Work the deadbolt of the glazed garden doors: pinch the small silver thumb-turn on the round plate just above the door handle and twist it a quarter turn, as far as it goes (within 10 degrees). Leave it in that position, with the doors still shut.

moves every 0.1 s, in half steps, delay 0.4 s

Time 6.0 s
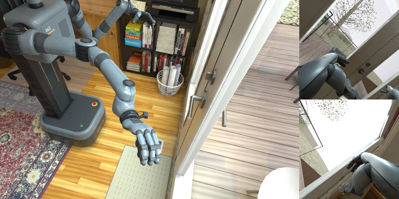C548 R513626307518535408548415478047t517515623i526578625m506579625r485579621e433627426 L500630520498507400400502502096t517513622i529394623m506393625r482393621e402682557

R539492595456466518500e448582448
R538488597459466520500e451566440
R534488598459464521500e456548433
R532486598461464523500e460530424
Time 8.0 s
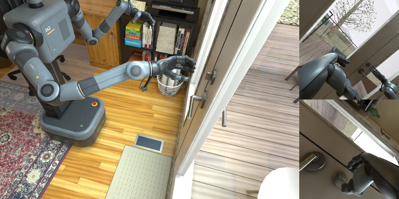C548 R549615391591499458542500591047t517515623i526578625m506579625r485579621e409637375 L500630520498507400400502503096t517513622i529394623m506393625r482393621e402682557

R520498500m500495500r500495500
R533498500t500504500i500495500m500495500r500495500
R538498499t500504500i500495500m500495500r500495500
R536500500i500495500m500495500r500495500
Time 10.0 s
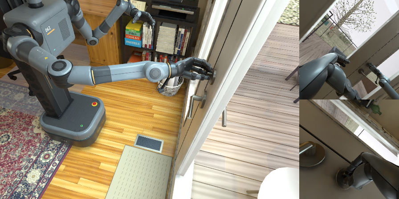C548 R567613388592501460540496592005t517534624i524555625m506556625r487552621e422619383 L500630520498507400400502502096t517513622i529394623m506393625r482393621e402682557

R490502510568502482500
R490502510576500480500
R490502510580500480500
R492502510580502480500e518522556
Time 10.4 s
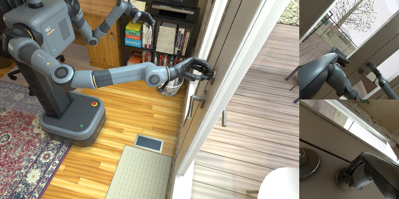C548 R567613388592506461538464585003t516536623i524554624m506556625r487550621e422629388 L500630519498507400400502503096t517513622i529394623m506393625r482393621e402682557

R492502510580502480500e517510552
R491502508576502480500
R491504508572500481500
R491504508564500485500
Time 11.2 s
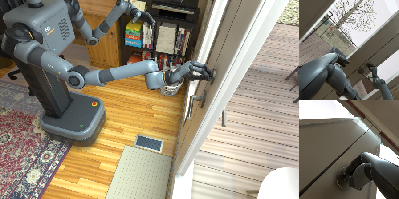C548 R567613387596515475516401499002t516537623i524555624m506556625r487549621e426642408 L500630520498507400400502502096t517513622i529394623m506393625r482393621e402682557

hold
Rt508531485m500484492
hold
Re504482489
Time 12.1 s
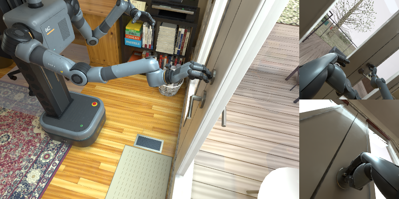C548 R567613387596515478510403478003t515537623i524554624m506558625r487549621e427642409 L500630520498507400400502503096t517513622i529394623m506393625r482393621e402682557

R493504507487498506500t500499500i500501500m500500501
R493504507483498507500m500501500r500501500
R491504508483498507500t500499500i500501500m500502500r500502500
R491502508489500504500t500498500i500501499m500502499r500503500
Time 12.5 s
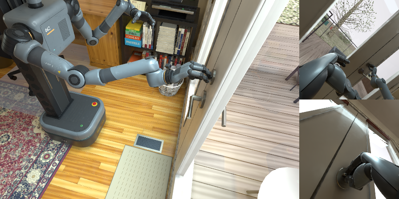C548 R567613387596515478510403478003t515537623i524554624m506558625r487549621e426641405 L500629520498507400400502503096t517513622i529394623m506393625r482393621e402682557

Rt500496500i500502499m500503499r500505500
R485500509t501491500i501510499m500509499r499513500
R479500510t501487500i502517499m500513499r498518501
R468500512500498502500t501483501i502520500m500515500r498519500e490516492
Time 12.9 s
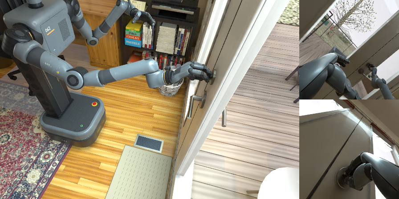C548 R567613387596516477514402490008t515535623i524558625m506560626r487550621e425641402 L500630520498507400400502502096t517513622i529394623m506393625r482393621e402682557

R455496512t501482500i502518500m500516500r498519500e478526480
R439494513500500500500t501481500i501516500m500517500r498521500e467536473
R428494517t500486500i501511500m500514500r498518500 L496502501
R422496518500500500500m500508500r499511500
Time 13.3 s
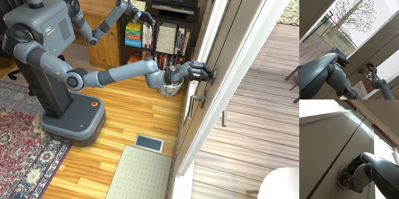C548 R565614388596516476515401491030t516524623i526571624m506571624r486566621e423644401 L500630520498507400400502502096t517513622i529394623m506393625r482393621e402682557

R422498520t500497500
R428498519
R440498515
R455498512
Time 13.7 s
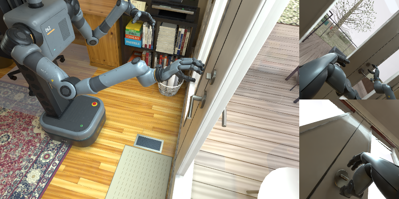C548 R553614391596517476515402490070t517504623i527590624m506590625r484589621e412654392 L500630520498507400400502503096t517513622i529394623m506393625r482393621e402682557

R469498508
R480500503
L498500500
hold
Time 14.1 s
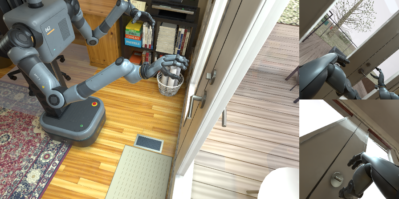C548 R540614395596517477515402490072t517502623i528590624m506591625r483591621e404659387 L500630520498507400400502503096t517513622i529394623m506393625r482393621e402682557

hold
hold
hold
R496498501
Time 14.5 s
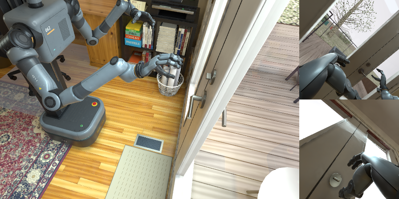C548 R536614396596517477515402491072t517502623i528591624m506591625r483591621e401660385 L500630520498507400400502503096t517513622i529394623m506393625r482393621e402682557

R494498499
R494498499
hold
hold
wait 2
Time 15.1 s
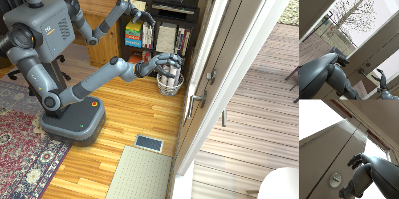C548 R535613396596517477515402491072t517502623i528591624m506591625r483591621e401660385 L500630520498507400400502503096t517513622i529394623m506393625r482393621e402682557

hold
hold
hold
hold
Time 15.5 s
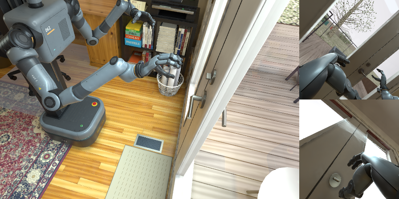C548 R535613396596517477515402491072t517502623i528591624m506591625r483591621e401660385 L500630520498507400400502503096t517513622i529394623m506393625r482393621e402682557

hold
hold
hold
hold
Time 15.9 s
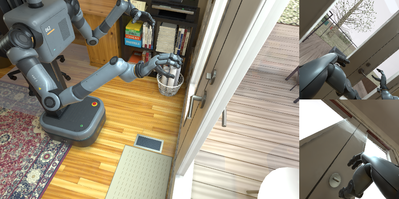C548 R535613396596517477515402491072t517502623i528591624m506591625r483591621e401660385 L500630520498507400400502503096t517513622i529394623m506393625r482393621e402682557

done
